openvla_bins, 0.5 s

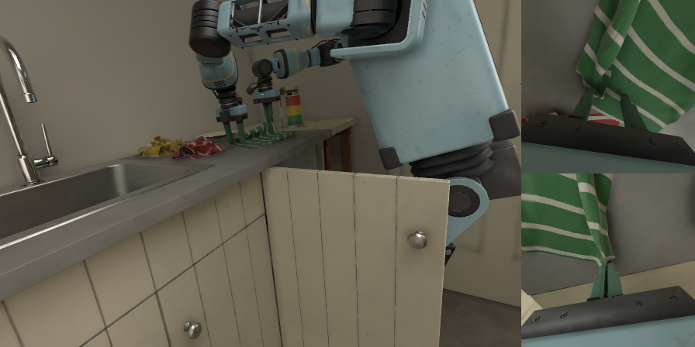R 40 -238 1184, 16 93 34, -81 -7 58, 3. L -89 -124 1003, 17 93 33, 82 6 -57, 46. Base. Camera 1064, -12 -96 -26

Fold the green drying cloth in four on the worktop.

128 128 128 128 128 128 0 127 126 128 128 128 128 106 128 128 128
